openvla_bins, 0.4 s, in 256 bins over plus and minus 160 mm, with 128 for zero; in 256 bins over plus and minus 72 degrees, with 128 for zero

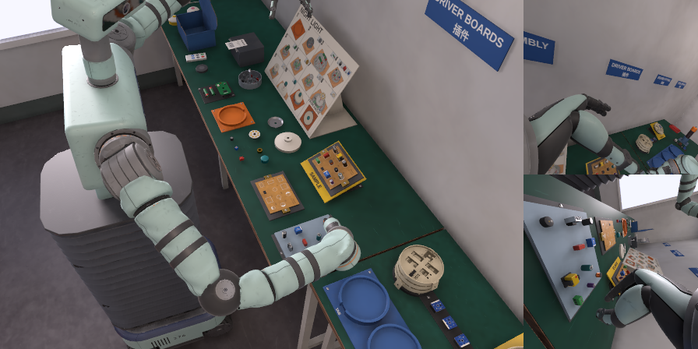R 218 163 1148, 51 32 80, -40 -73 55, 7, tips 13 24 104, 13 52 105, 5 37 62. L 75 -412 1083, 19 95 -23, -98 16 -14, 81, tips 13 10 103, 18 -89 104, 3 -89 105. Base. Camera 1056, -1 -65 -76

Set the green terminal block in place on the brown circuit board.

128 130 131 128 128 128 31 128 129 128 128 128 128 128 128 128 128 128 128 128 128 128 255 128 128 128 128 128 128 128 128 128 128 128 128
